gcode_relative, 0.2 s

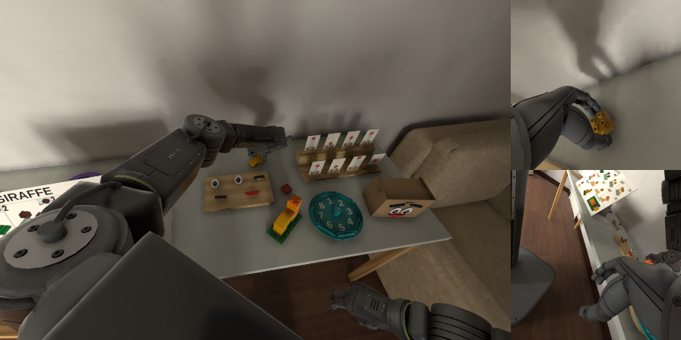R 264 -121 846, -1 0 -100, 7 100 0, 47, tips 13 9 104, 20 68 105, 5 69 105, -9 34 55, -18 32 50. L 628 329 782, 0 0 -100, -31 -95 0, 42, tips 13 -11 105, 20 -66 105, 6 -66 105, -8 -33 55, -18 -33 50. Base. Head 31 50. Camera 120 39 1406, 55 33 -77, 52 -86 0

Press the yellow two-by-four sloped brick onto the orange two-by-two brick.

T2 G91 G1 X-0.2 Y0.3 Z-0.6 A0.0 B0.0 C0.0 S34.4
T2 M100 (thumb) -1.0 -1.9 0.0
T2 M100 (index) 0.0 2.7 0.0
T2 M100 (middle) 0.0 2.7 0.0
